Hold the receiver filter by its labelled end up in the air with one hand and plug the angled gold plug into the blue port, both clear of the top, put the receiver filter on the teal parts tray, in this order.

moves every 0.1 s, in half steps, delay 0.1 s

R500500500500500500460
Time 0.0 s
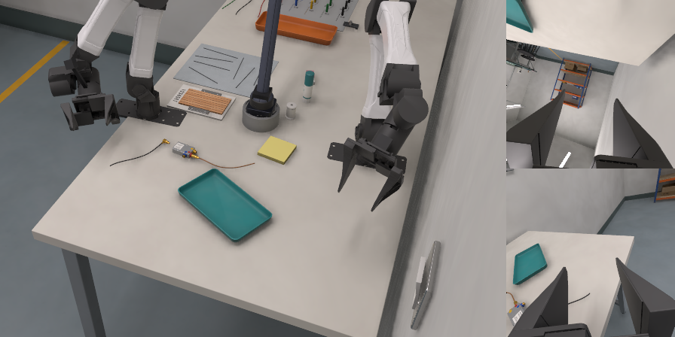C543 R414730525522528407403511480075 L565714466447543427582503442075

R512502497505490506460
R527504491510476517460
R551506485517456532476
R574508477525436548500
R595512481530422557500
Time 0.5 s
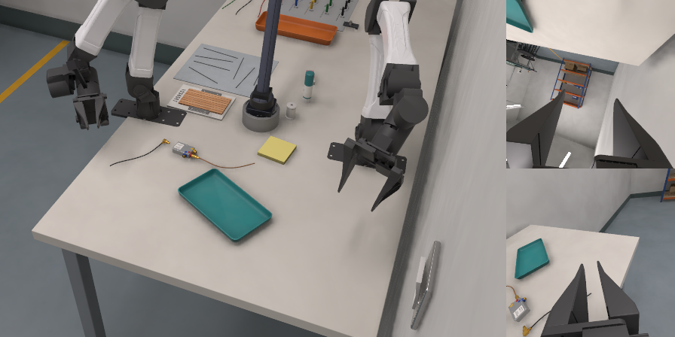C543 R417729524529532410404506471021 L565714466447543427581503442075

R605520490532416561500
R607522506530412563500
R598526521528412564500
R589528531526410564500
R580530540522410564500
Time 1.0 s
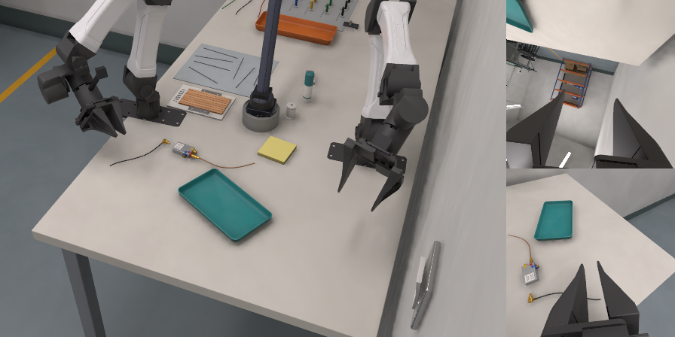C543 R435731520553556437431485429021 L565714466447543427581503442075

R571532549520406562500
R562534556520406558500
R548532560518404559500
R538530563514404557500
R527528566512402557500
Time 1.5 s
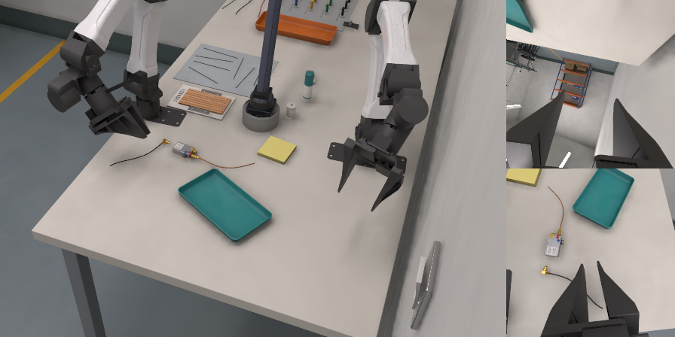C543 R449735526556578472484477404021 L565714466447543427581503442075

R517524567508400558500
R508520564505398556500
R500514558503398556500
R491510553501398554500
R485508548499398554500
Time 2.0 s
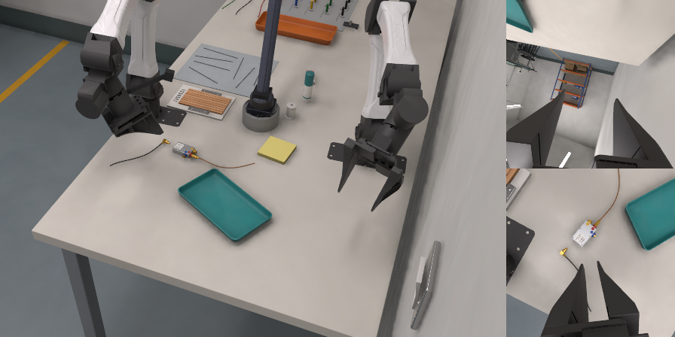C543 R455738535537593501544483412021 L565714466447543427581503442075

R480524544499406550500
R480550542500420544500
R479570536499440534500
R481584528500460524500
R484576520
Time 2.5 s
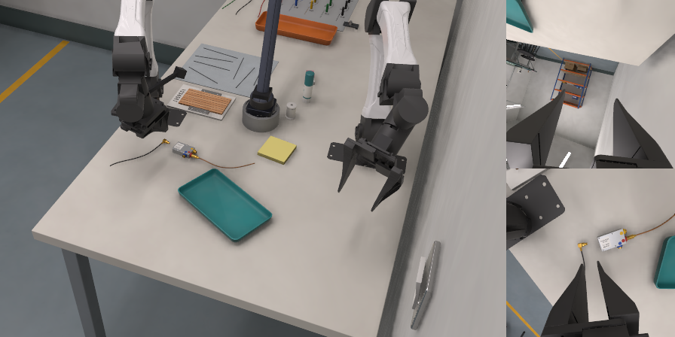C543 R455743542511599511582497443021 L565714466447543427581503442075

R488554503
hold
hold
hold
hold
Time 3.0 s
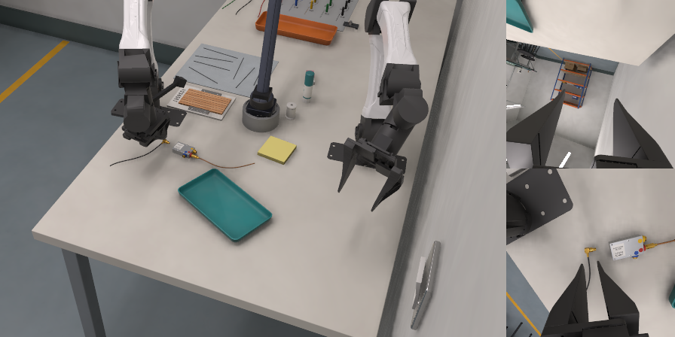C543 R454750543506599511585501448021 L565714466447543427581503442075

R498510502500496502500
R502510504498502500500
R505514506496508496500
R505522508495512494500
R505526508495514494500
R506524503495514494500
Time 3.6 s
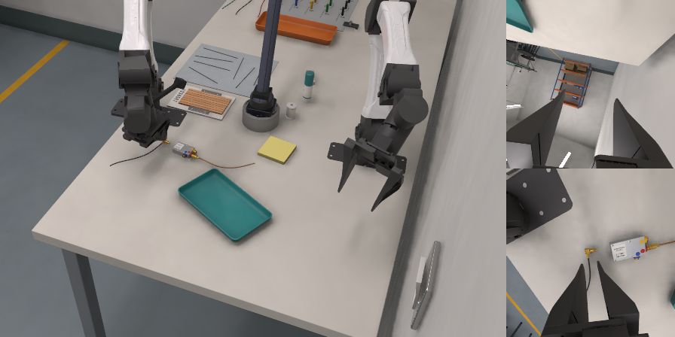C543 R453751544507599511585500447021 L565714466447543427581503442075

R504522498
R503516494494512497500
hold
R505506493496508496500
hold
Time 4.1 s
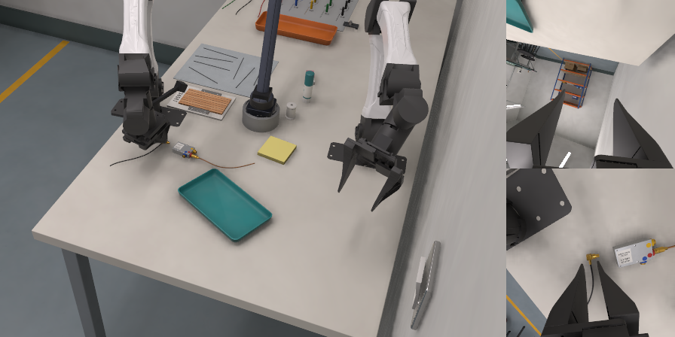C543 R453755545508599510583499444021 L565714466447543427581503442075

hold
R504502496
R504504498
R504512500500506498500
R502522502504508498500
R502526504504510498500
R503528506
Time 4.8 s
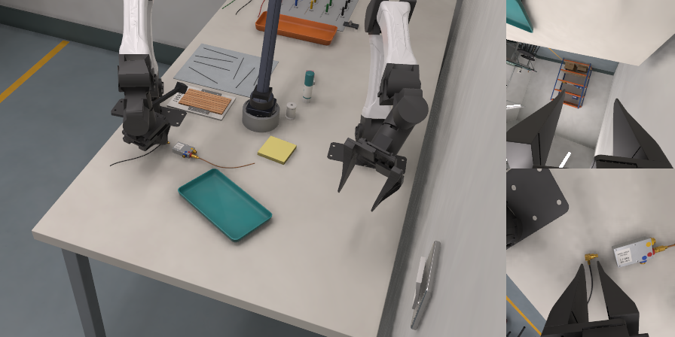C543 R454756545508599510582499443021 L565714466447543427581503442075

hold
hold
hold
hold
R504512500502506498479
hold
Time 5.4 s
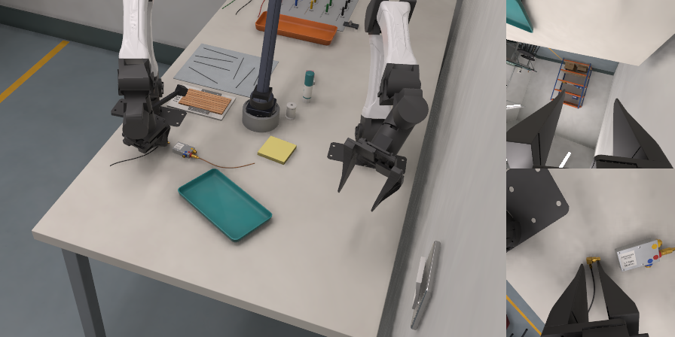C543 R453757546508599511581500442021 L565714466447543427581503442075

hold
hold
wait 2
R505480493498504496500 L482490480488508483500
R505450489 L462482460477518466500
R512430481501518494500 L431478436464530443500
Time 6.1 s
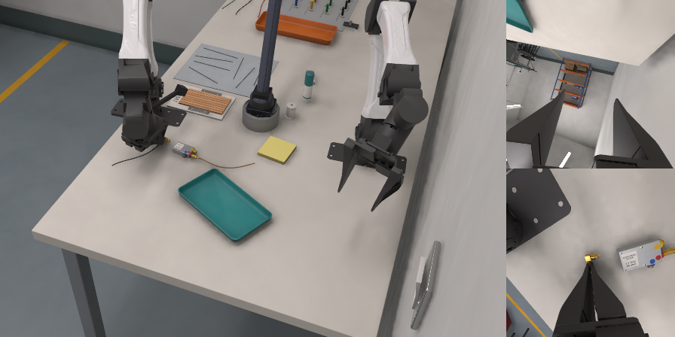C543 R453757546507599512581501442003 L564714466447543427581502442075

R523414464503534488500 L407472417452540424460
R535418450508552481500 L389464410439544415460
R543432448516564476500 L375462418431544410470
R547442445521570472500 L363462439425544409500
R548450441523574470500 L357460460423544411500
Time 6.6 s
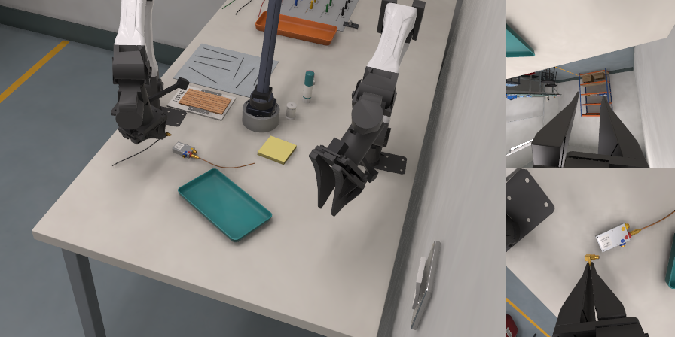C543 R455747539514599509572496431003 L545715458444549433559467426034

R546448431523576470500 L352460482421542413500
R541444424521578468500 L351456500418538420500
R536440418523578468500 L349458521418536426500
R530438417525578467500 L347460541419534432500
R524438415527576467500 L349464563422530437500
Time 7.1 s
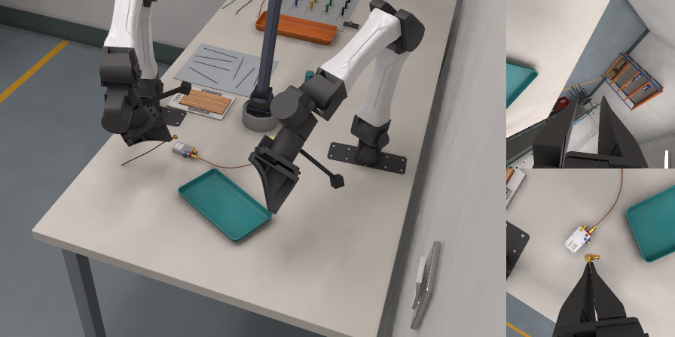C543 R461739528532594509540495409003 L515714459445549433509423437034

R518440414529576465500 L353466581422528445500
R511442410531576465500 L365468600425526451500
R507444409533574463500 L381472614427524455500
R501446407533574463500 L396474625430520459500
R497448406534570460500 L408476630432518462500
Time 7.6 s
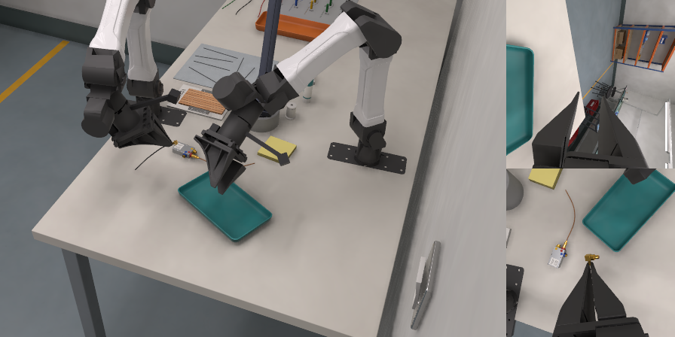C543 R463731513549587504502503400003 L488716478443542429468409472034

R493452412533566463500 L420476624437514468500
R494456418531560465500 L428478608443512475500
R493460432527550469500 L436480561456506484500
R495464446523542472500 L443484514469502491500
R494472462520532478500 L456484486480498498500
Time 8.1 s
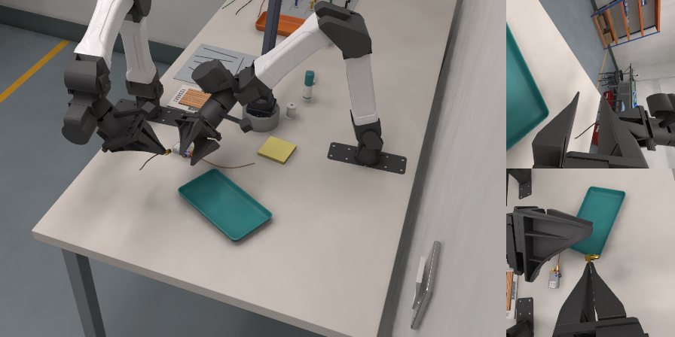C543 R461725499563578497471519406003 L473718502440532427448415506034

hold
hold
hold
hold
hold
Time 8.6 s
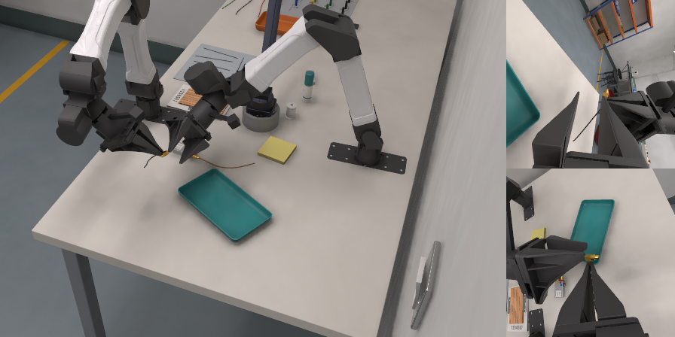C543 R461722495568574494462528412003 L468717501439528425446417513034

hold
L494498503494500505500
R497492490 L495504511491504507500
L492496501485504514500
L495494488480502518500
L494496480479502516500
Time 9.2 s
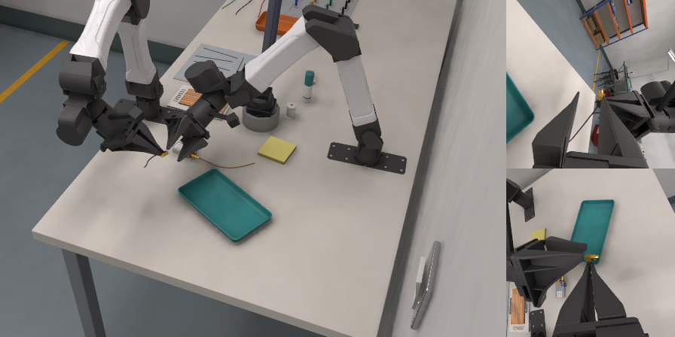C543 R461722495568573494462528412003 L467715502438523426450415515034

L490494481481500516500
hold
L497494486491500509500
hold
hold
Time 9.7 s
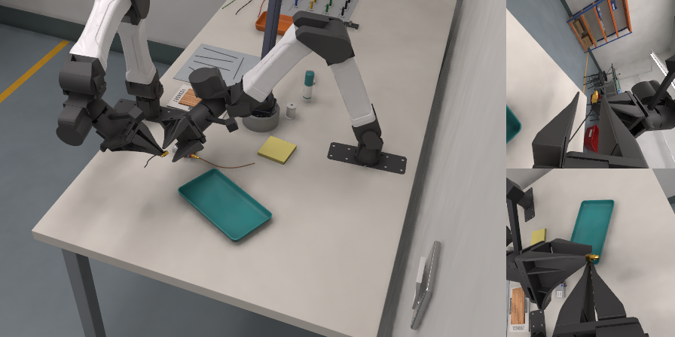C543 R461722495568573494462528412003 L466713500436512424457413523034

hold
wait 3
L499522492
hold
L497524490499502494500
hold
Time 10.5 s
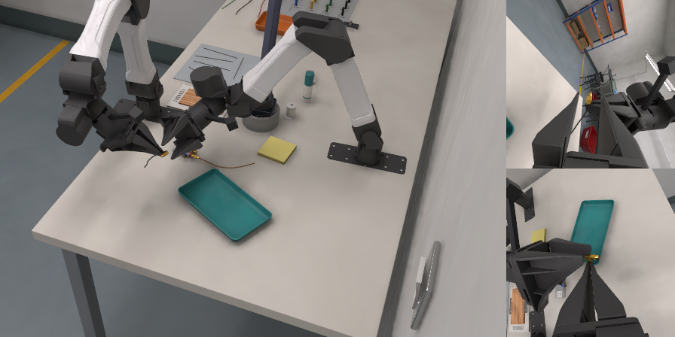C543 R461722495568573494462528412003 L466711500435509424459412524034

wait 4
L497522494499502494500
hold
hold
L497524494499502494500
L495524494499504494500
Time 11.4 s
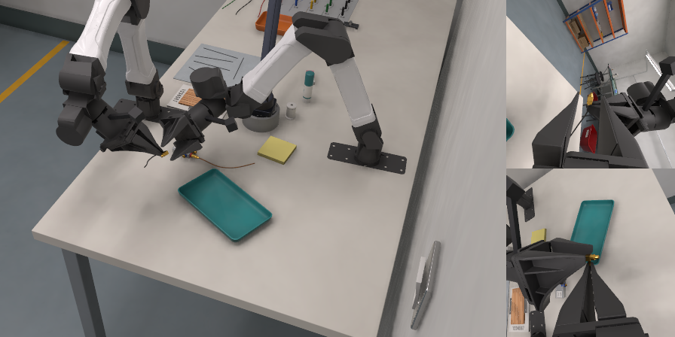C543 R461722495568573494462528412003 L466712499435509425459412524034

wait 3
L498524496
hold
hold
L500524496499500494466
hold
hold
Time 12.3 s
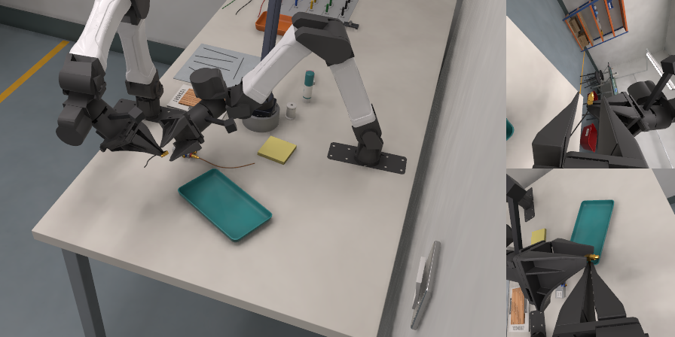C543 R461722495568573494462528412003 L465712499434510425459412525030

hold
hold
hold
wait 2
R497494492504504496511
hold
